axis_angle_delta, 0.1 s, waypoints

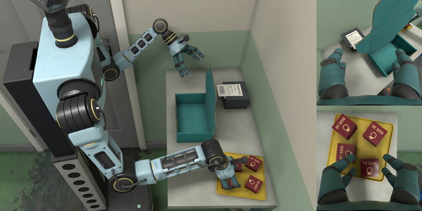R 546 -318 58, 43 -6 -90, -15 -99 0, 61, tips 19 -39 131, 19 38 131, -19 39 131, -19 -39 131. L 506 168 217, 53 -56 -64, -72 -69 0, 112, tips 19 66 131, 19 -66 131, -19 -66 131, -19 66 131. Base. Camera 235 -720 1051, 7 63 -77, 98 -17 -5

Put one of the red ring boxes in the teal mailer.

right position: 0.5 -0.1 -2.2; rotation: 0.05 -0.99 0.13 0.4; gripper: 6.2; thumb: 0.0 0.0 0.0; index: 0.0 0.0 0.0; middle: 0.0 0.0 0.0; ring: 0.0 -0.1 0.0
left position: 0.0 -0.1 0.0; rotation: 0.94 -0.30 -0.18 0.7; thumb: 0.0 0.0 0.0; index: 0.0 0.0 0.0; ring: 0.0 0.0 0.0
base: 0.0 0.0 0.0
